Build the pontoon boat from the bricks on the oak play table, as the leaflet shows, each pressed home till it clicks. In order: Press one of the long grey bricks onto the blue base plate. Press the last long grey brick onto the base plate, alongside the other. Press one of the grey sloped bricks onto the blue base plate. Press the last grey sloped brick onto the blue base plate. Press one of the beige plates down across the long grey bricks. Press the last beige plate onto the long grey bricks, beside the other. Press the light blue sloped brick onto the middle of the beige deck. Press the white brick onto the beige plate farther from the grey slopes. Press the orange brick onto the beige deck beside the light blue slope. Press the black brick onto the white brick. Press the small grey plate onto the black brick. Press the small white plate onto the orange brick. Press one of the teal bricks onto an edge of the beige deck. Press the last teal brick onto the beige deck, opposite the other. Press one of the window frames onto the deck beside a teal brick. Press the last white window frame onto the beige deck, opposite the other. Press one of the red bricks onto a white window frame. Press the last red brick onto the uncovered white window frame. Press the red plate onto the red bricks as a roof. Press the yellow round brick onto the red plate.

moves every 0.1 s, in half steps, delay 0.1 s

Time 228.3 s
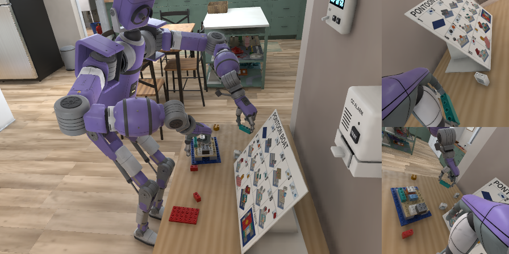C532 R497647455495600507579500562051t515502624i515591625m506544574r490540566e410589423 L547665515501600500443500582039t515490624i515417625m507455563r490458556e523593606

L424508485499538501500e500498503
L423506483499538501500e501498496
L423502486500536503500
L423498489501538501500
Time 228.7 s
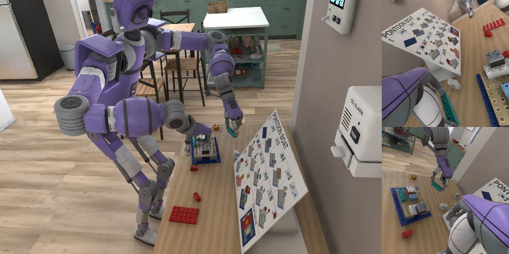C532 R497647455495600507579500562051t515502624i515591625m506544574r490540566e410589423 L528666511500600500470500595039t515490624i515417625m507455563r490458556e523593606

L425492493500538500500t500482498i502519498r500499499
L426492494500536500500
L439506495500528500500
L455522496500522500500
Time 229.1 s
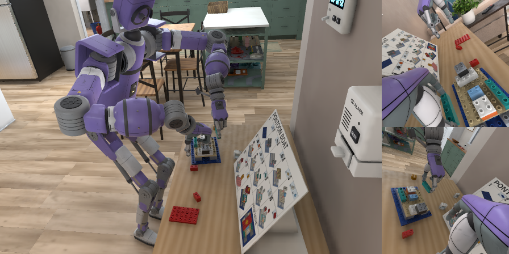C532 R497647455495600507579500562051t515502624i515591625m506544574r490540566e410589423 L516666511501600500492500600039t514490624i515417625m507455563r490457555e524592604

L474532498500514500500
L492530500e500510489
L499520501
hold
